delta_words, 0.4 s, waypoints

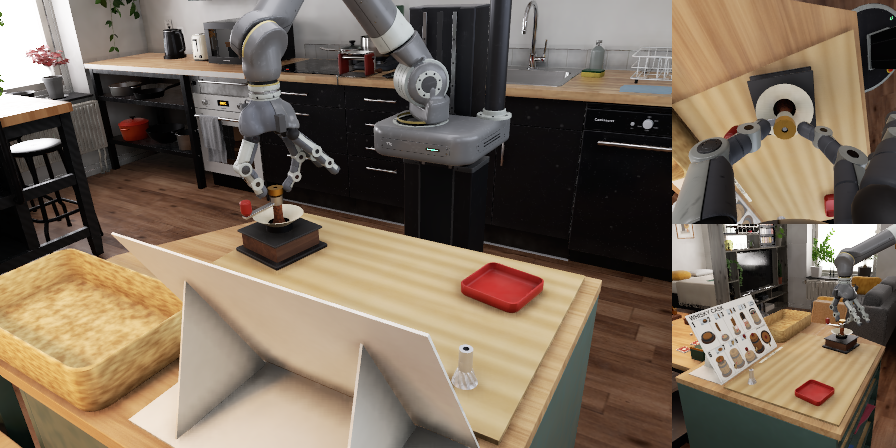R -146 378 1053, 0 100 0, 85 0 53, 36, tips 0 -30 175, 30 126 156, 0 29 177, -30 126 156. Base. Camera 534, -2 41 91, 100 6 0

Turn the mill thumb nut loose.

R right 1 away 1 cw 35 open 6t500497500i500499501m500503501r500500500 B500500500
